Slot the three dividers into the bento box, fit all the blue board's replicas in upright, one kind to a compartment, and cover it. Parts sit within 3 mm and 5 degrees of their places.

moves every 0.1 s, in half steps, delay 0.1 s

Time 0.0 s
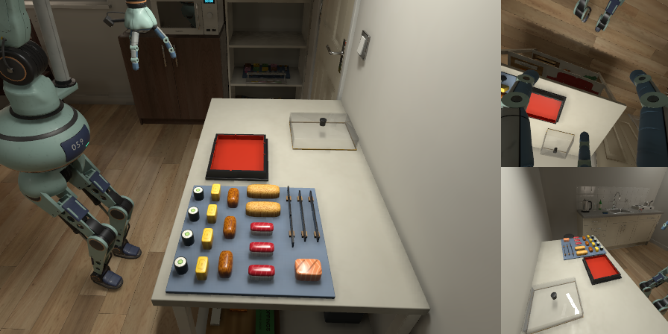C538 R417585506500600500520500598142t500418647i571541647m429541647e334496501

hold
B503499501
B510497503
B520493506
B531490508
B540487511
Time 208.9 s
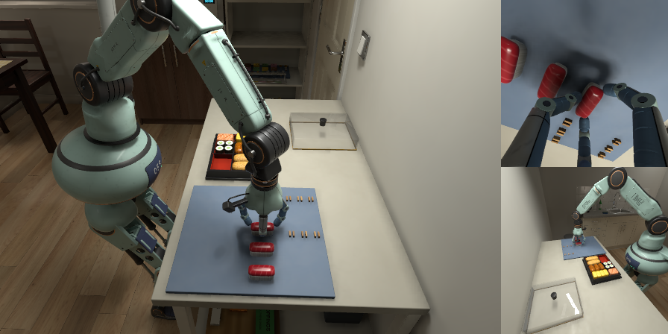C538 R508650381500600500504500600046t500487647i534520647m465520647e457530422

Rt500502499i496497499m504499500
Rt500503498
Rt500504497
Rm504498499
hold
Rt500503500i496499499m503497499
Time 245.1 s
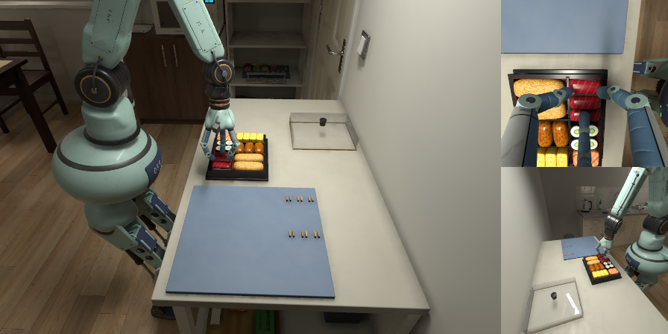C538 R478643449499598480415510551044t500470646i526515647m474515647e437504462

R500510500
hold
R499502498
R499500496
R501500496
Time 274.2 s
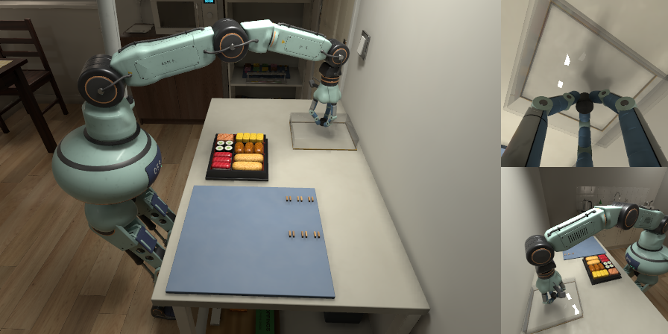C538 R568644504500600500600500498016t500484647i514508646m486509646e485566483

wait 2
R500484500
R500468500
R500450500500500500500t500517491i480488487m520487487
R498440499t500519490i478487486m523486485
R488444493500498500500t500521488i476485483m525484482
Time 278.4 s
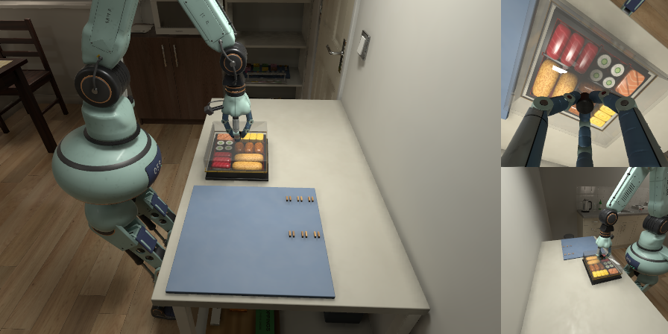C538 R490635465502600502503498600016t500485647i514508646m487508646e436503463

R505500505
R503502503
R501504502498500501500
R500506500499500502500
R502506501499500502500
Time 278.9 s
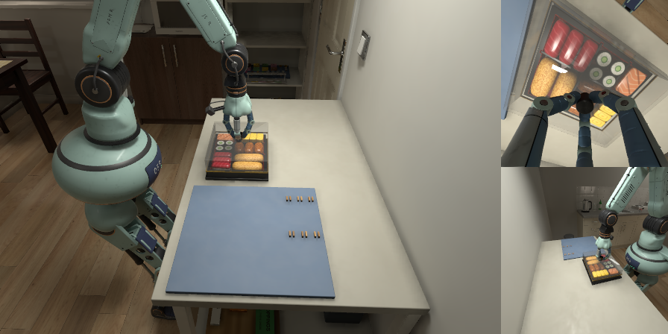C538 R491636466502600501503499600016t500485647i514508646m487508646e437504463

R502506499499500502500
R500504500
R498502501498500501500
hold
hold
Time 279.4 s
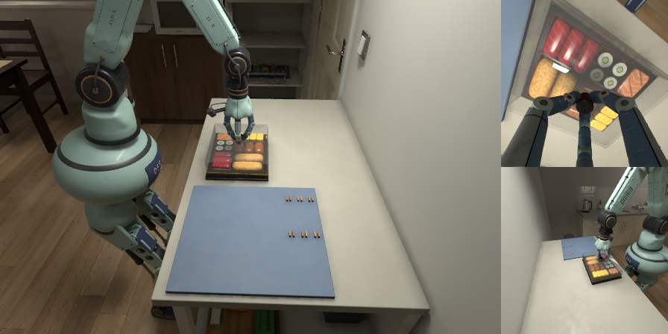C538 R491638466500600500503500600016t500485647i514508646m487508646e439505464

hold
R500502500t500518491i479487487m520486487
R500508500t500514493i483489490m516488490
R500510500t500512494i486491492m514490492
R500508500t500511495i488492493m512491493
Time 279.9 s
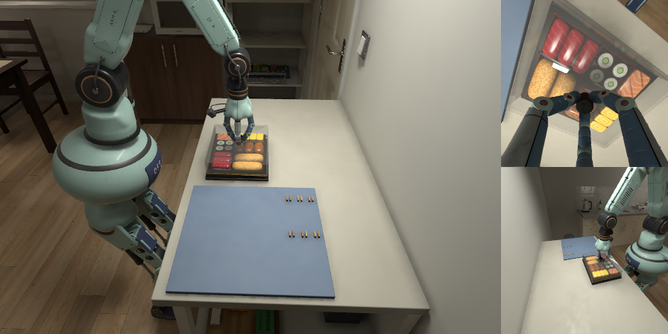C538 R491639466500600500503500600016t500484647i514508646m486508647e440506464

R500506500t500510495i489493494m511492494
R500506500t500509496i491494495m509493495
R500504500
R500502500t500508497i492495496m508493496
Rm508494496
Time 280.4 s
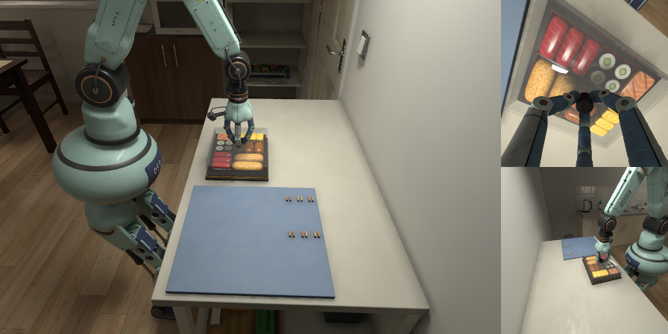C538 R491641466500600500503500600017t500484647i515508646m486508647e442507464

Rm507494496
Ri492495496
hold
R500502500t500506497i494497497m505495497
Rt500502499i498499499m502498499
Rt500499500i501500500m499501500
Rt500497500i503501500m497502500
Rt500495500i504502500m496502500
Rt500488500i510506500m490505500
Rt500488500i506504500m490506500
Rt500490499m490505500
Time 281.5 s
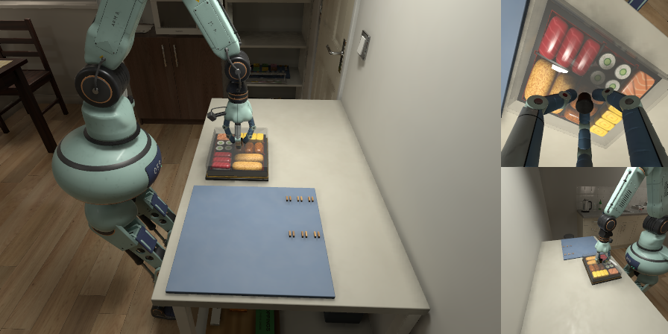C538 R491641466500600500503500600032t500475647i521512647m480512647e442507464

Rm494504500
Rt500501500m496502500
Rt500504500m498501500
hold
Rm501500500
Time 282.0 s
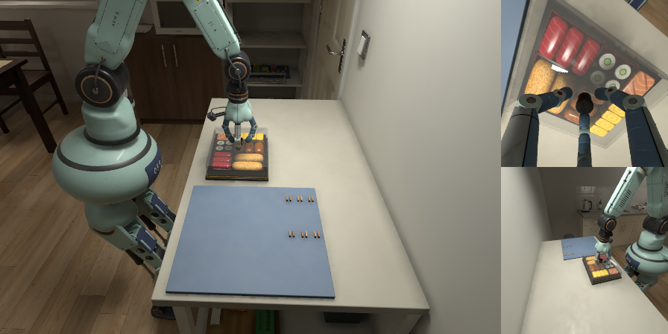C538 R491641466500600500503500600042t500471646i523513646m473516646e442507464

Ri501501500m502499500
hold
Rm503498500
hold
Rm503498500
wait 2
R500488500t500487500i513507500m488507500
R500472500t500483500i520511500m484509500
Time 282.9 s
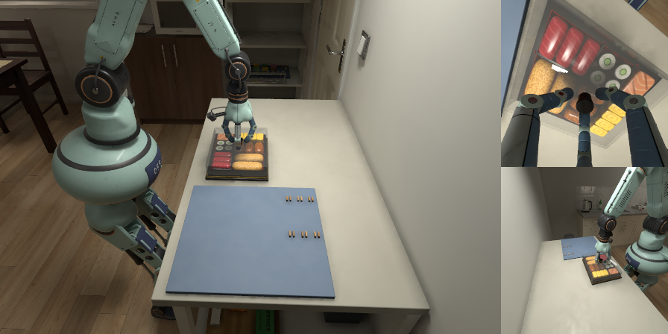C538 R491641466500600500503500600039t500472646i524514646m477513646e442507464

R498454501t500485500i515508500
R498442499i507504500
R494436500i501500500m497502500
R487436499i499500500
R479438499
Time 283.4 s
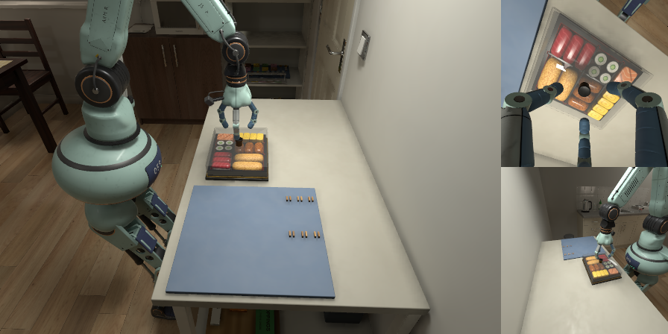C538 R490627466500600500503500600074t500455646i540523647m462522646e432502464

R473438499
R468444498
R470450498
R477462500
R485474500
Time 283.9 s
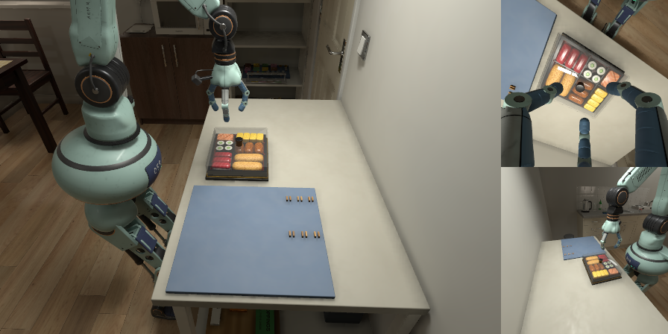C538 R483612465501600500503500600074t500455646i539523647m462522646e414496463

R494486500
hold
R500500500
hold
hold
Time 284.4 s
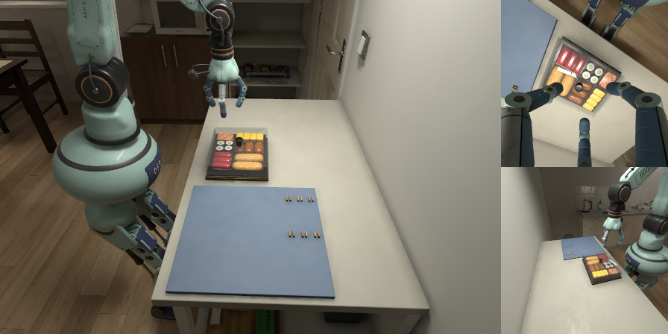C538 R481609465500600500503500600074t500455646i539523647m462522646e410496463

hold
hold
hold
hold
hold
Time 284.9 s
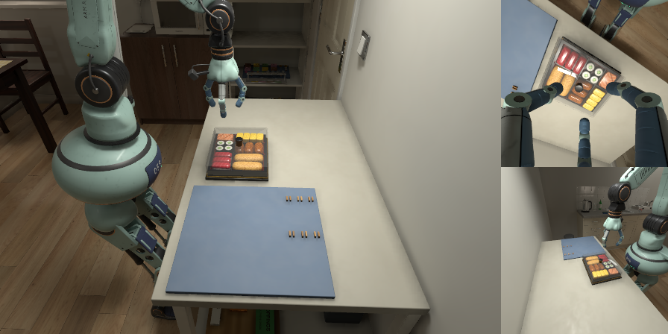C538 R481609465500600500503500600074t500455646i539523647m462522646e410496463

done
